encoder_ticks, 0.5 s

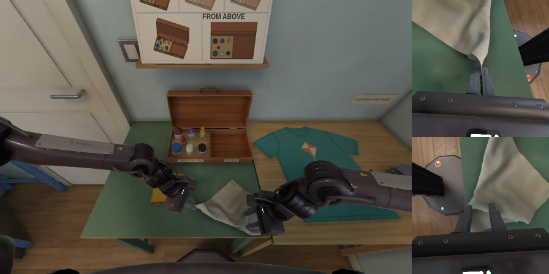R joints 91 72 -119 141 -51 -11 59, 269 -145 862, 0 37 -93, 100 2 1, 29. L joints 94 42 -126 119 -35 6 51, 325 44 828, -17 -47 -86, -94 34 0, 2. Torso joints 722. Base. Head 0 48. Camera 132 -1 1431, 67 0 -74, 0 -100 0
3083,2870,696,3654,1463,1919,2714,29,3112,2525,615,3401,1649,2114,2627,2,722,0,0,2048,2048,2594

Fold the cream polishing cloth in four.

3134,2654,741,3490,1381,2036,2625,29,3112,2525,615,3402,1649,2114,2627,0,722,0,0,2048,2048,2594
